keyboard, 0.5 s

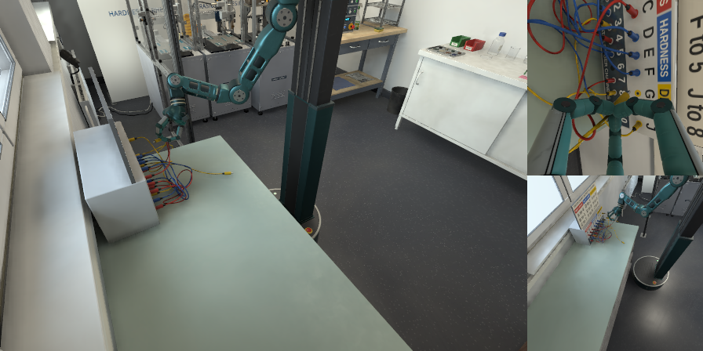R -409 643 981, -49 60 -64, -83 -54 13, 1, tips 0 -10 137, 5 3 134, -9 5 137. Base. Camera 792, 1 64 76, 100 -2 0

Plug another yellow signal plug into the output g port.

> a50 f16 s29 e28 l13 x1 thumb 0 3 -4 index -4 -2 -5 middle 4 -2 -5
